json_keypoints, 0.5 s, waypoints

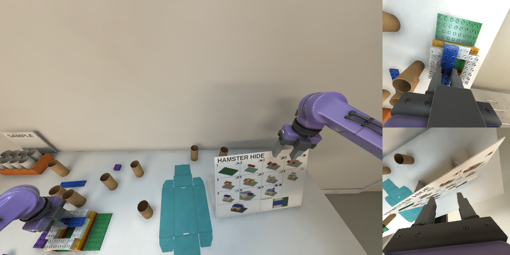R 421 -357 308, 0 0 -100, -26 -97 0, 51. L 283 487 97, 0 0 -100, -100 0 0, 25. Base. Camera 133 -2 718, 74 -2 -68, -3 -100 0
{"right": {"points": [420.9, -356.6, 427.9, 430.0, -322.3, 307.8, 411.7, -391.3, 307.9]}, "left": {"points": [283.3, 486.7, 217.5, 260.5, 487.0, 97.6, 305.0, 487.0, 97.3]}, "base": [0.0, 0.0, 0.000]}

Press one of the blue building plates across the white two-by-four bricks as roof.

{"right": {"points": [420.9, -356.6, 427.9, 430.2, -322.0, 307.8, 411.7, -391.5, 307.9]}, "left": {"points": [282.5, 486.6, 205.9, 266.2, 486.9, 85.8, 299.8, 487.1, 85.9]}}
